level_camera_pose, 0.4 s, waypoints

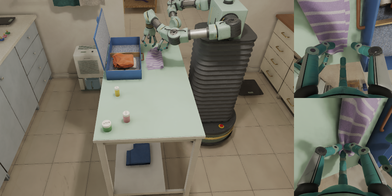R 101 983 1732, -50 85 -15, -85 -46 25, 6, tips 0 -11 146, 11 5 147, -8 4 147. L 16 915 1690, 0 100 9, -92 3 -39, 48, tips 0 32 147, 27 -16 147, -28 -16 147. Base. Camera 1855, 0 66 75, 100 1 0
R525746683450585485415454525006t500500500i500500500m500500500 L504729672500600509408503461048t500500500i500500500m500500500 B500500500

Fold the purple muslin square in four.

R526746683444581484418448526000t500507497i489495494m511493493 L504733677500600505406502467047 B499500500
